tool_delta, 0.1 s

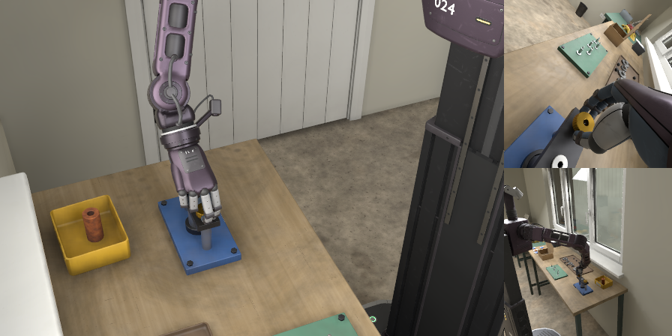R -82 832 858, 1 100 0, 43 -1 -91, 22, tips 13 23 104, 20 57 105, 5 57 104, -8 34 53, -18 33 48. Base. Camera 939, 0 65 76, 100 0 0

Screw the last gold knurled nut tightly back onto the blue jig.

R501501499500499511484t504532486i498483495m499484494r500500498l500500499 B500500500
